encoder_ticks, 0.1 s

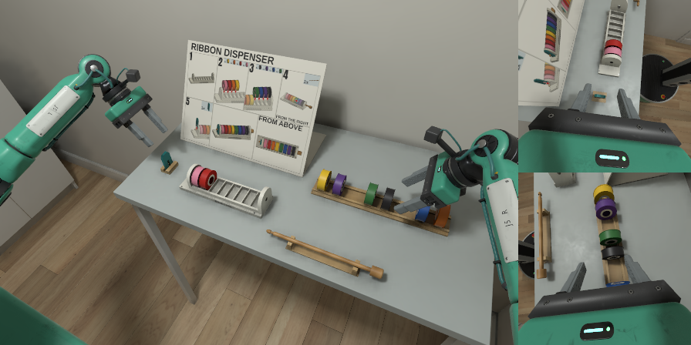R joints 60 43 -49 71 -84 88 -70, 698 -290 87, 0 58 -81, 100 1 1, 74. L joints 47 51 -30 88 -83 97 -64, 613 341 133, 0 -60 -80, -100 0 0, 50. Torso joints 631. Base. Camera 150 -261 695, 58 37 -73, 45 -89 -9
2733,2532,1492,2859,1096,3050,1255,74,2587,2632,1706,3051,1104,3147,1324,50,631,0,0,2048

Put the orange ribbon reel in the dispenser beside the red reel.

2751,2543,1494,2785,1100,3078,1183,74,2587,2632,1706,3051,1104,3147,1324,50,631,0,0,2048
